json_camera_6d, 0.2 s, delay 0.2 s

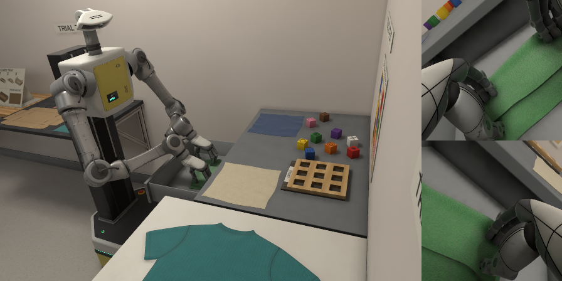R -43 192 1478, 12 88 46, 94 5 -34, 32, tips 15 26 134, 25 75 135, 6 75 136, -11 75 131. L -22 113 1625, 15 88 45, -92 -4 39, 44, tips 14 -20 134, 25 -81 135, 7 -81 135, -11 -81 131. Base. Camera 1528, -11 -88 -47
{"right": {"position": [-0.043, 0.192, 1.478], "rotation": [0.324, -0.474, 0.818, 0.938, 0.049, -0.343], "gripper": 0.032, "thumb": [0.015, 0.026, 0.134], "index": [0.025, 0.075, 0.135], "middle": [0.006, 0.075, 0.136], "ring": [-0.011, 0.075, 0.131]}, "left": {"position": [-0.022, 0.113, 1.625], "rotation": [-0.360, 0.471, -0.806, -0.920, -0.037, 0.389], "gripper": 0.044, "thumb": [0.014, -0.020, 0.134], "index": [0.025, -0.081, 0.135], "middle": [0.007, -0.081, 0.135], "ring": [-0.011, -0.081, 0.131]}, "base": [0.000, 0.000, 0.000]}

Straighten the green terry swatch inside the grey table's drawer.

{"right": {"position": [-0.042, 0.193, 1.478], "rotation": [0.324, -0.474, 0.818, 0.938, 0.049, -0.343], "gripper": 0.033, "thumb": [0.015, 0.026, 0.135], "index": [0.025, 0.075, 0.135], "middle": [0.007, 0.076, 0.136], "ring": [-0.011, 0.075, 0.131]}, "left": {"position": [-0.018, 0.115, 1.624], "rotation": [-0.360, 0.471, -0.806, -0.921, -0.038, 0.389], "gripper": 0.035, "thumb": [0.015, -0.024, 0.134], "index": [0.025, -0.076, 0.135], "middle": [0.007, -0.076, 0.135], "ring": [-0.011, -0.076, 0.131]}, "base": [0.000, 0.000, 0.000]}
